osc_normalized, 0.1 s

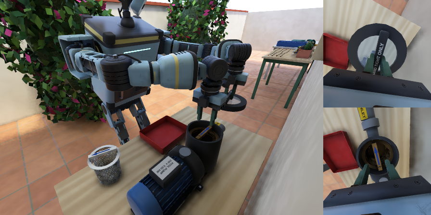R 584 -18 253, 1 0 -100, 100 -1 1, 46. L 575 215 271, 0 -1 -100, 99 16 0, 17. Base. Camera 800 -475 592, -62 60 -50, 71 71 -3

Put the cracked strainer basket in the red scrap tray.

[0.007, -0.001, -0.069, 0.000, 0.000, 0.000, 0.17, 0.000, 0.000, 0.000, 0.000, 0.000, 0.000, 1.00, 0.000, 0.000, 0.000]
